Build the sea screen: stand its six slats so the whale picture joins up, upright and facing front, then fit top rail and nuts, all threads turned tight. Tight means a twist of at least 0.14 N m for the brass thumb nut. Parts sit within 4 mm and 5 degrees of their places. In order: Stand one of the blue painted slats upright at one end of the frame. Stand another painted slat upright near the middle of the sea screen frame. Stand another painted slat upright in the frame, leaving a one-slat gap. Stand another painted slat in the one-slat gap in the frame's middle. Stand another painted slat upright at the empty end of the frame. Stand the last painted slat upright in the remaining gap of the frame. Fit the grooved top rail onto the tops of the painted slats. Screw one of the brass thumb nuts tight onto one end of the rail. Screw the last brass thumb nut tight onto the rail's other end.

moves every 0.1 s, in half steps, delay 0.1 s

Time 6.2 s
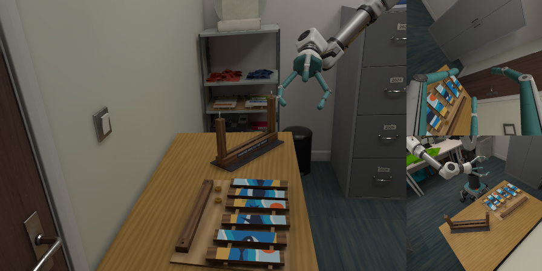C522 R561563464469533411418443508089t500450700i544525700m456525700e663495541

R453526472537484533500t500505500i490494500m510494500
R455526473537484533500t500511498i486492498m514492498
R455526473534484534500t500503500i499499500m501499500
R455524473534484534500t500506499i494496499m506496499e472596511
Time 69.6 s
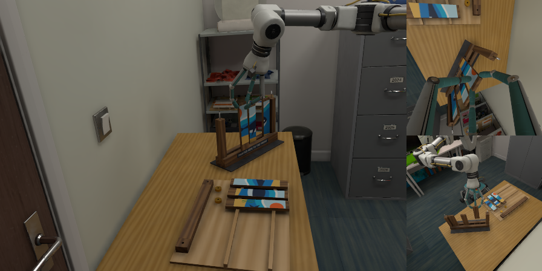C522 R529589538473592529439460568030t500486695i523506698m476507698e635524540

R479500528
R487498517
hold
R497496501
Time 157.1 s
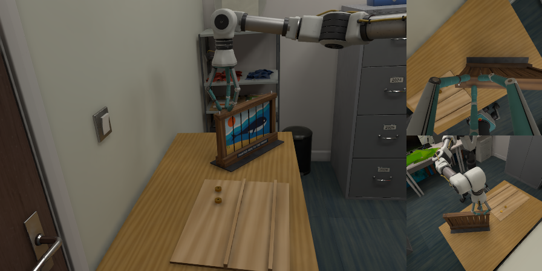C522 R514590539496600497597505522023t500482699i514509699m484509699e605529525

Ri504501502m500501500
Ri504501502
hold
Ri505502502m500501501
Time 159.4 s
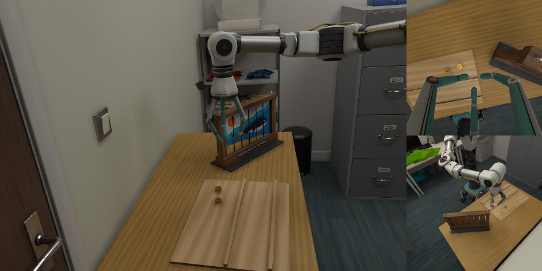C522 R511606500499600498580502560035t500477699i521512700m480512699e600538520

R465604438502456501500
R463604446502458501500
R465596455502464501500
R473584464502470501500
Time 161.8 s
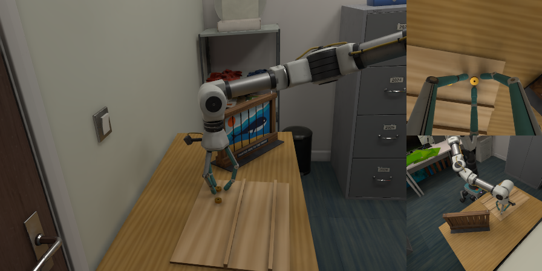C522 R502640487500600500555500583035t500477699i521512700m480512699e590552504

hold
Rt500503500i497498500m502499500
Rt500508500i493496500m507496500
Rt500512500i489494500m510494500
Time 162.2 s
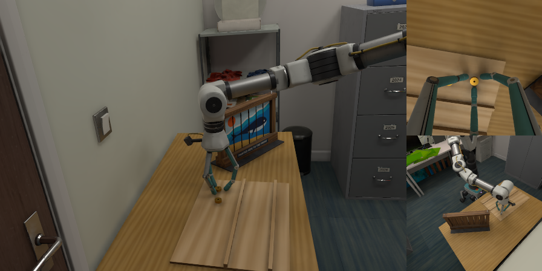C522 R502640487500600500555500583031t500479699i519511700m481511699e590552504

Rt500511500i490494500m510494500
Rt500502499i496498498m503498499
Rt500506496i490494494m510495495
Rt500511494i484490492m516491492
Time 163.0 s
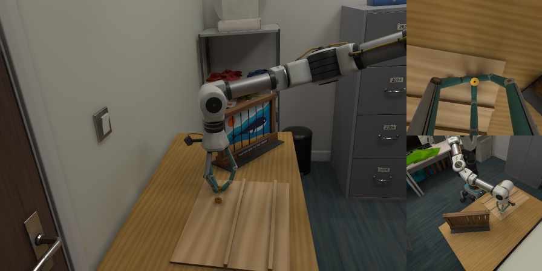C522 R502641487500600500555500583016t500487698i513508699m488507699e590552504

hold
R503492499
R503486499
R506468500
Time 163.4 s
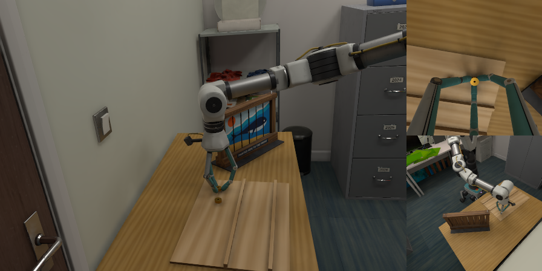C522 R502640487500600500555500583016t500486698i513508699m487507699e590552504

R511448506e508490514
R525430518
R539418532
R560416550
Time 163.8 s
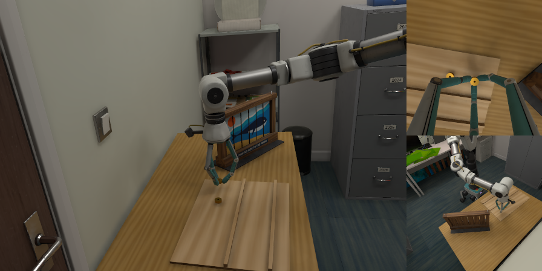C522 R504633488500600500555500583016t500486698i513508699m487507699e591550507

R576416565
R587418575
R592420579m516493494
R595422582
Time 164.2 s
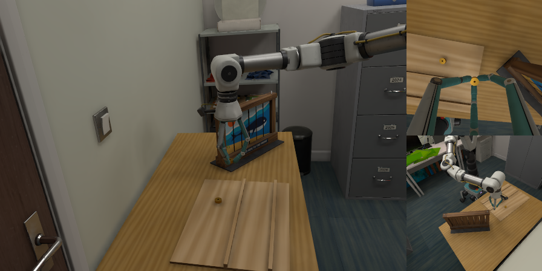C522 R516620499499600500555500583016t500486698i513508699m488507699e602545519

R596424587
R592426592499502497500
R586428596499504497500
R580432600499508497500
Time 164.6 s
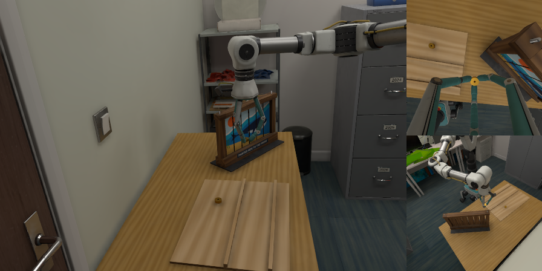C522 R530608513499600500556500583016t500487698i513508699m488507699e616539531

R576436605500510500500
R573438608500510500500
R571440612500510500500
R570442616501510498500
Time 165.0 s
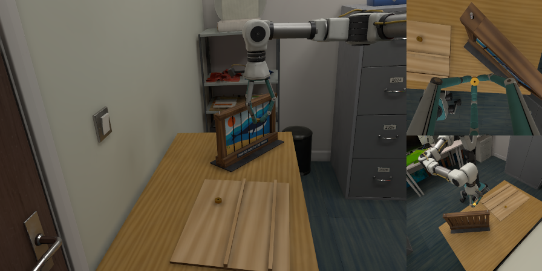C522 R542599530500600500560501580016t500487698i513507699m488507699e630532538

R569442619501510498500
R568444621501508498500
R565448622500508500500
R563454624502508501500
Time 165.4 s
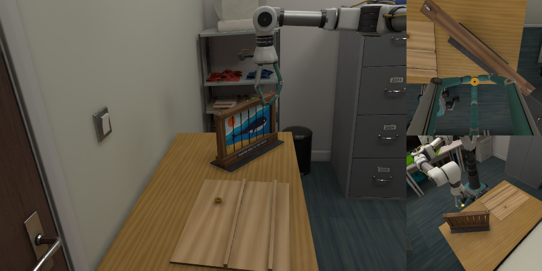C522 R553590550500600499564500577016t500487698i513507699m488507699e641526542

R559456622502508501500
R557462617
R552472607500506500500
R543486586
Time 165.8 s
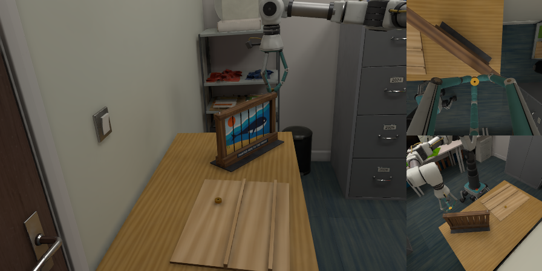C522 R561584569500600500567500575016t500487698i513507699m488507699e647522543

R531498565502504501500
R520508539
R512512519503502499500
hold
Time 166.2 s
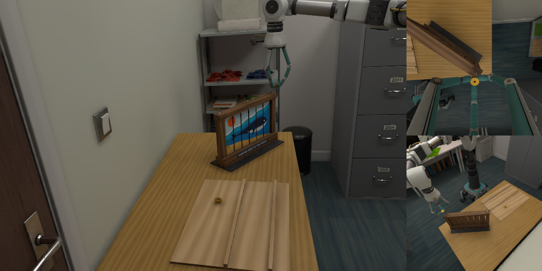C522 R566584580500600500568500573016t500487698i513507699m488507699e648521543

hold
hold
hold
R497500497
R493502497
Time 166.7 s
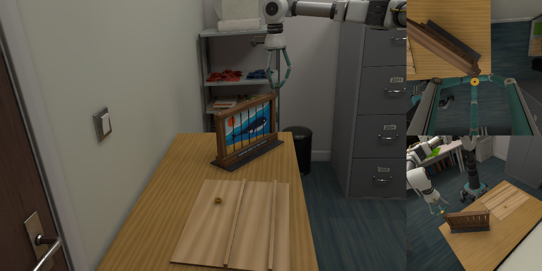C522 R566585581500600500568500573016t500487698i513507699m488507699e648521543

R485504499
R483504500
R487506500
R492506499
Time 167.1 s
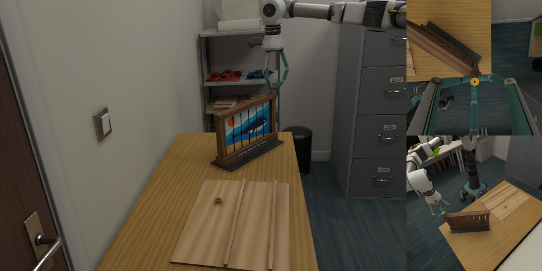C522 R564587581500600500568500573016t500487698i513507699m488507699e646522543

R496506499
R499504497499494502500
R503502499499464502500
R503500497499430502500
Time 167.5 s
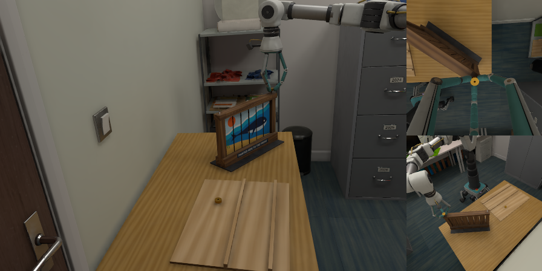C522 R563588581500600500567500574016t500487698i513508699m488507699e644523542

R503498497502402501500
R503498497502390501500
R503498497500384500500
R503498497500382500500
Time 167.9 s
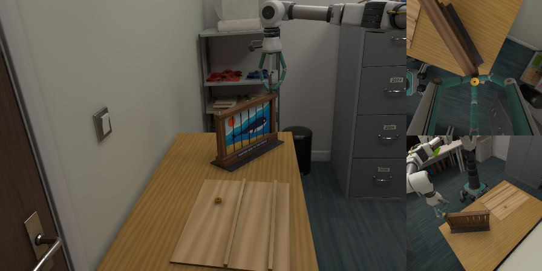C522 R563588581500600500522500597016t500487698i513508699m488507699e645523542

R503498497500382500500
R503498497500388500500
R503498497500418500500t501510497
R503498497500452500500
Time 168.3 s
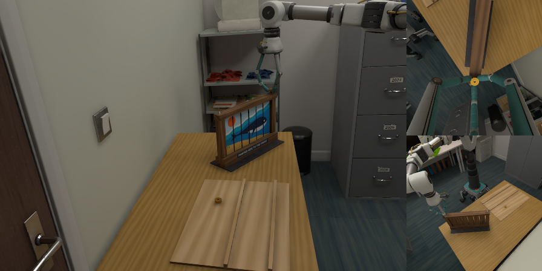C522 R563589581500600500461500592016t500487698i513508699m488507699e645523542

hold
hold
hold
hold
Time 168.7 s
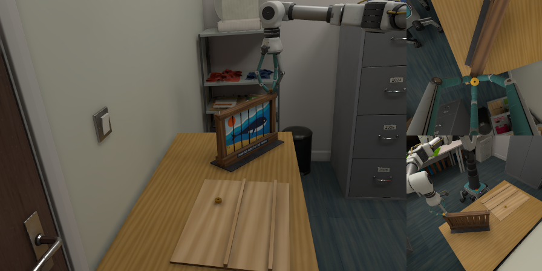C522 R563589581500600500448500586016t500487698i513508699m488507699e645523542

R503498497
R503500497
R503502497
R503502497500508500500
R503502497500544500500
R503498497500586500500
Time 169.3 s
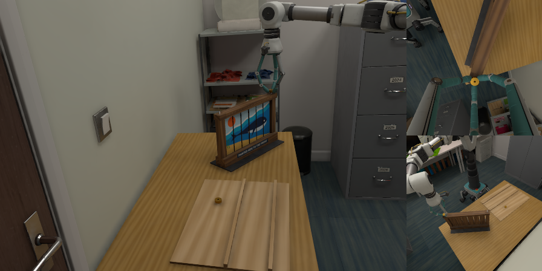C522 R563590581500600500449500586016t500487698i513508699m488507699e645523542

R503498497500618500500
R503498497500634500500
R503498497500640500500
R503498497500644500500t501510497i482492493m514491494
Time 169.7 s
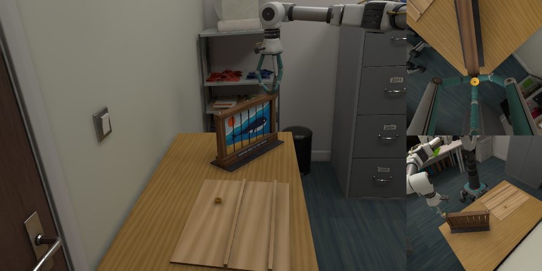C522 R563590581500600500500500600016t500487698i514507699m489508698e645523542

R503498497500644500500
R503498499500644500500
R503498497500644500500
R503498497500644500500t501510497i480492493
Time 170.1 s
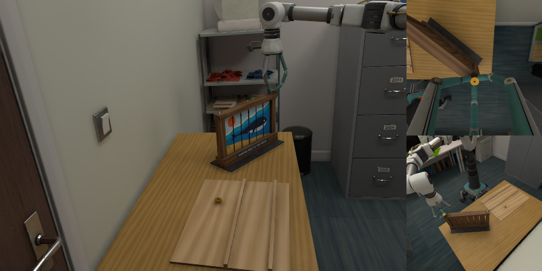C522 R563590581500600499570500571016t500486699i514507699m489507698e645523542

R505498498500644500500
R505498498500644500500
R505498498500644500500t501511496m513493494
R503498497501644498500
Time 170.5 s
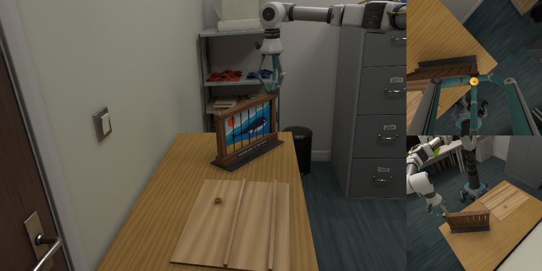C522 R563590581500600500600500500016t500485699i513506699m488506698e645523543

R503498497501644498500e490500498
R503498497500644500500
R505498498500646500500
R505498498500646500500
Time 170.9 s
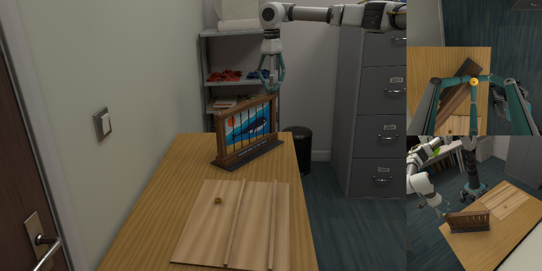C522 R563590581500600500571500429016t500485699i512507699m487505698e645523542

R503498497500644500500t501512497i484491493m516495495
R504498495500644500500
R504498495500644500500t501511497i485489493
R504498495498644499500
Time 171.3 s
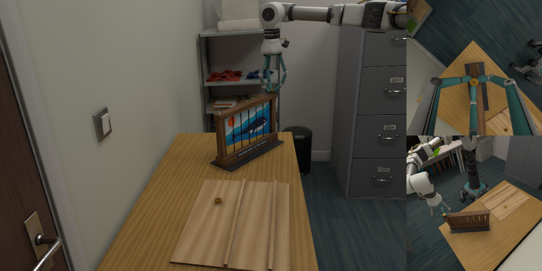C522 R563590581500600500499500400016t500486699i511508698m486506698e645523543

R503498497498644499500
R503498497500644500500t501511496m518495494
R503498497500644500500
R504498495500644500500t501510497i486489494
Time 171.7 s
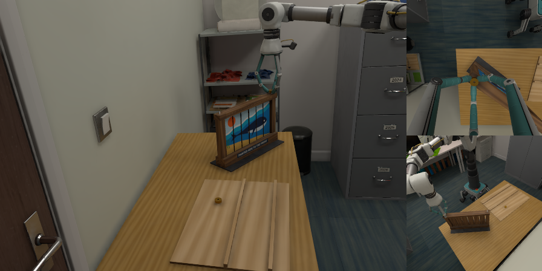C522 R563590581500600500429500430016t500486698i511508699m486507698e645523542

R504498495500644500500
R504498495500638500500
R504498495500600500500
R504498495500558500500
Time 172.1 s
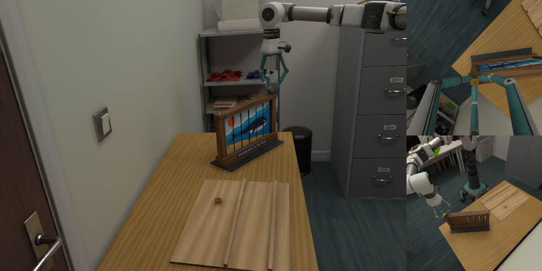C522 R563590581500600500400500500016t500487698i513507699m487508698e645524542

hold
Rt501509497i483490493m516491494
hold
hold
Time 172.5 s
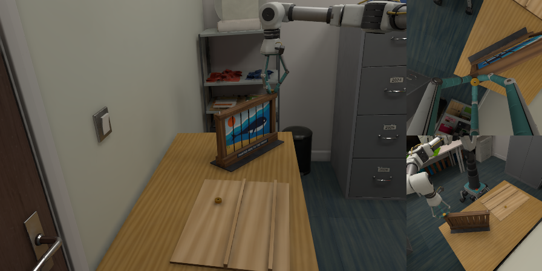C522 R563590581500600500403500526016t500487698i513507699m488509698e645524542

Rt501507498i487492495m512493496
Rt500502500i496497499m504498499
Rt500499500i501500500m500501500
R501498496t500499500i501500500m499501500
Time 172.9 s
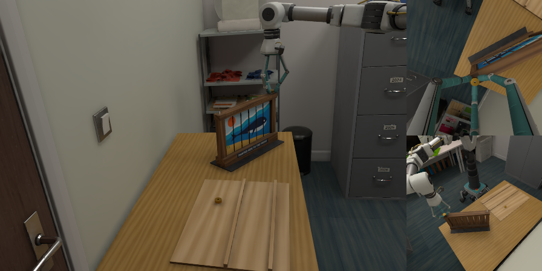C522 R563590581500600500403500526018t500487699i514509699m487509699e645524542

Rt500498500i501500500m499501500
Rt500497500i502501500m498501500
Rt500496500i503502500m497501500
hold
Rt500497500i502501500
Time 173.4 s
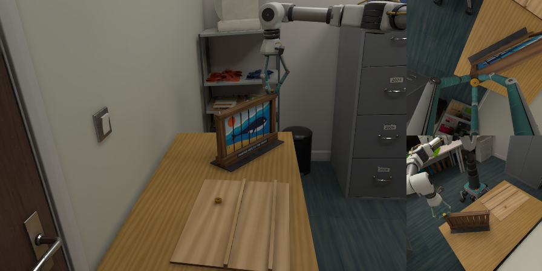C522 R563590581501600500403501525024t500483699i517510699m484511699e645524542

Rt500497500m499500500
R503496497499492502500t500497501m499500500
R503496497500454500500m499500500
R503496497500410500500i501500500
R503496497500376500500m499500500
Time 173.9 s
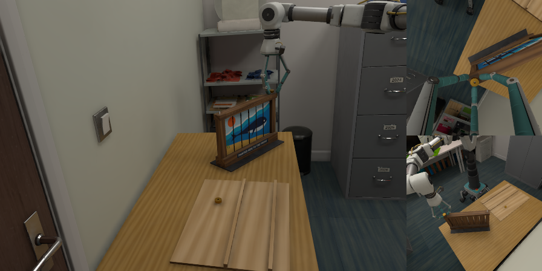C522 R563590581500600500402500519030t500478699i518511699m482511699e645524542

R501496496500360500500
R503496497500354500500
R503496497500352500500
R501496498500350500500
